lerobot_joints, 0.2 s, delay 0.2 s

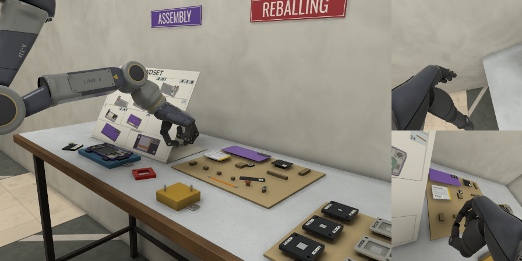R joints -5 -22 32 114 -11 -59 41, 322 -422 70, 11 -4 -99, 53 -84 9, 4, tips 18 33 106, 18 59 108, 6 45 63, -10 43 56, -22 42 51. L joints 61 91 -54 101 75 -96 35, 493 278 446, 0 0 -100, -100 0 0, 96, tips 15 12 123, 21 -106 124, 4 -106 125, -13 -107 122, -28 -104 102. Torso joints 670. Base. Camera -424 -785 335, 89 38 -25, 40 -92 1
{"right_j1.pos": -5.2, "right_j2.pos": -21.8, "right_j3.pos": 31.9, "right_j4.pos": 114.0, "right_j5.pos": -11.2, "right_j6.pos": -58.8, "right_j7.pos": 40.8, "right_grip.pos": 4, "right_thumb_x.pos": 18.1, "right_thumb_y.pos": 33.1, "right_thumb_z.pos": 106.5, "right_index_x.pos": 18.4, "right_index_y.pos": 58.7, "right_index_z.pos": 108.2, "right_middle_x.pos": 6.3, "right_middle_y.pos": 44.7, "right_middle_z.pos": 63.1, "right_ring_x.pos": -10.1, "right_ring_y.pos": 42.6, "right_ring_z.pos": 55.9, "right_little_x.pos": -22.1, "right_little_y.pos": 42.2, "right_little_z.pos": 50.6, "left_j1.pos": 60.5, "left_j2.pos": 91.1, "left_j3.pos": -53.9, "left_j4.pos": 101.2, "left_j5.pos": 74.6, "left_j6.pos": -96.0, "left_j7.pos": 34.9, "left_grip.pos": 100, "left_thumb_x.pos": 15.1, "left_thumb_y.pos": 12.0, "left_thumb_z.pos": 123.1, "left_index_x.pos": 21.1, "left_index_y.pos": -105.7, "left_index_z.pos": 124.2, "left_middle_x.pos": 4.0, "left_middle_y.pos": -106.2, "left_middle_z.pos": 125.3, "left_ring_x.pos": -12.5, "left_ring_y.pos": -106.9, "left_ring_z.pos": 121.5, "left_little_x.pos": -28.1, "left_little_y.pos": -104.4, "left_little_z.pos": 102.2, "t1.pos": 669.8, "forward.pos": 0.0, "left.pos": 0.0, "turn_left.pos": 0.0}

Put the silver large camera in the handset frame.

{"right_j1.pos": -8.6, "right_j2.pos": -34.9, "right_j3.pos": 21.1, "right_j4.pos": 120.7, "right_j5.pos": -13.6, "right_j6.pos": -50.9, "right_j7.pos": 42.4, "right_grip.pos": 0, "right_thumb_x.pos": 18.5, "right_thumb_y.pos": 37.2, "right_thumb_z.pos": 104.3, "right_index_x.pos": 19.3, "right_index_y.pos": 53.2, "right_index_z.pos": 105.6, "right_middle_x.pos": 6.3, "right_middle_y.pos": 44.7, "right_middle_z.pos": 63.1, "right_ring_x.pos": -10.6, "right_ring_y.pos": 42.1, "right_ring_z.pos": 56.6, "right_little_x.pos": -21.7, "right_little_y.pos": 42.2, "right_little_z.pos": 50.4, "left_j1.pos": 60.5, "left_j2.pos": 91.0, "left_j3.pos": -53.9, "left_j4.pos": 101.1, "left_j5.pos": 74.6, "left_j6.pos": -96.0, "left_j7.pos": 34.9, "left_grip.pos": 100, "left_thumb_x.pos": 15.1, "left_thumb_y.pos": 12.0, "left_thumb_z.pos": 123.1, "left_index_x.pos": 21.1, "left_index_y.pos": -105.7, "left_index_z.pos": 124.2, "left_middle_x.pos": 4.0, "left_middle_y.pos": -106.2, "left_middle_z.pos": 125.3, "left_ring_x.pos": -12.5, "left_ring_y.pos": -106.9, "left_ring_z.pos": 121.5, "left_little_x.pos": -28.1, "left_little_y.pos": -104.4, "left_little_z.pos": 102.2, "t1.pos": 669.9, "forward.pos": 0.0, "left.pos": 0.0, "turn_left.pos": 0.0}
